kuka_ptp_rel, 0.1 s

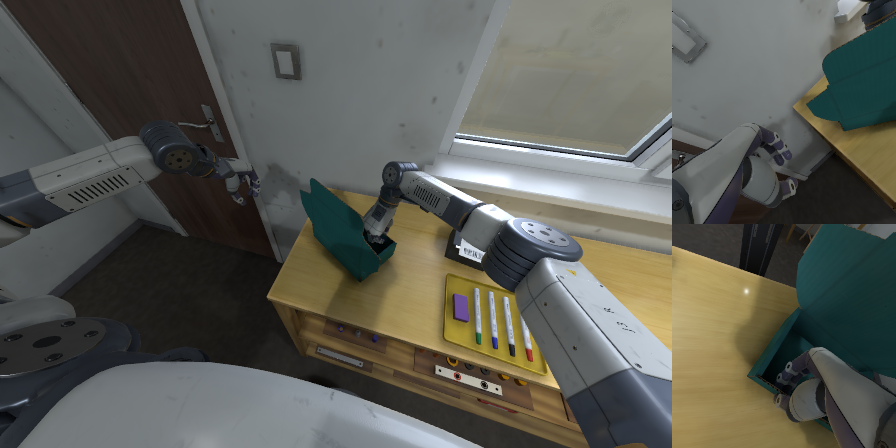R joints 74 1 -87 45 95 -85 -104, 596 8 54, 27 -17 -95, -79 51 -32, 0, tips 15 39 124, 24 53 125, 6 53 124, -10 40 63, -21 39 57. L joints 47 86 -46 118 73 -58 25, 493 383 220, 0 0 -100, -99 17 0, 24, tips 15 -27 124, 23 -66 125, 6 -66 125, -10 -40 66, -22 -39 59. Torso joints 720. Base. Camera 125 22 629, 63 19 -75, 29 -96 0

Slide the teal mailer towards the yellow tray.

R: PTP_REL {A1 -0.08, A2 0.88, A3 -0.05, A4 1.85, A5 -0.30, A6 0.53, A7 2.99}
L: GRIP(24.4)
